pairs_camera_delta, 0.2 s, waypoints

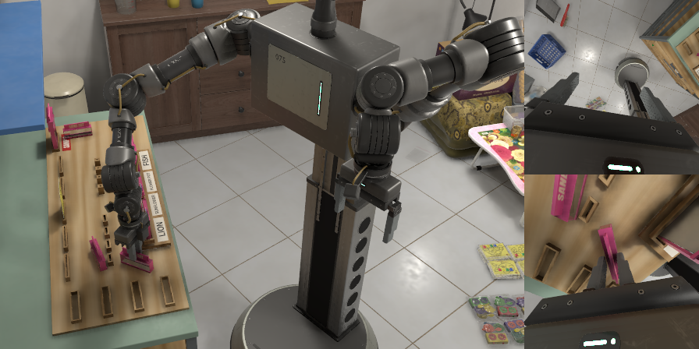R -370 229 1904, -2 78 62, 41 -56 72, 20. L 199 90 1282, -2 78 62, -70 -46 55, 110. Base. Camera 1439, 2 -78 -62

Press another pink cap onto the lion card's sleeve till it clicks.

R: position x=+0 y=-1 z=+1 grip=-20 | L: position x=+0 y=+0 z=+0 | base forward=+0 left=+0 turn_left=+0.0
